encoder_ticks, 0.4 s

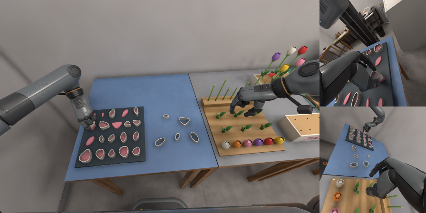R joints 96 111 -124 111 -39 44 100, 436 -322 174, -2 0 -100, 45 89 0, 19, tips 16 22 124, 26 71 125, 6 44 75, -13 40 67. L joints 39 62 -44 89 104 -103 -118, 475 313 56, 2 -2 -100, 86 51 1, 14, tips 17 -25 123, 25 -67 125, 6 -45 65, -13 -43 58. Torso joints 669. Base. Head -2 52. Camera 125 -2 617, 61 -2 -79, -3 -100 0
3135,3307,635,3310,1609,2546,3184,19,16,22,124,26,71,125,6,44,75,-13,40,67,2489,2752,1549,3066,3229,880,704,14,17,-25,123,25,-67,125,6,-45,65,-13,-43,58,669,0,0,2048,2029,2641

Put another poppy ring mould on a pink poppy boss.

3135,3306,635,3310,1609,2546,3184,19,16,21,124,25,71,125,6,44,74,-13,40,66,2493,2735,1535,3049,3211,875,688,0,17,-31,122,24,-61,123,6,-45,65,-13,-42,59,669,0,0,2048,2027,2640
